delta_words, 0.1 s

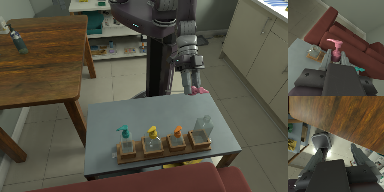R -508 419 1161, 0 100 0, -68 0 73, 94. L 173 456 468, 10 66 -75, -89 -27 -36, 31. Camera 789, 0 72 69, 100 0 0

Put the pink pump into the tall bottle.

R right 0 tipaway 0 L right 35 up 39 near 14 tipnear 15 ccw 1 tipright 8 close 31
